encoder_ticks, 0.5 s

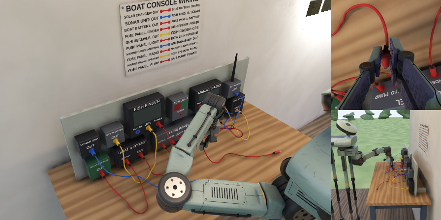R joints -61 93 69 125 -97 -96 -39, 643 -28 102, 19 -9 -98, 45 89 1, 11. Torso joints 611. Base. Camera 52 596 853, 67 -48 -56, -58 -82 1
1356,3105,2835,3473,948,954,1608,11,611,0,0,2048

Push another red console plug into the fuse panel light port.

1435,3107,2940,3323,1064,988,1392,0,610,0,0,2048
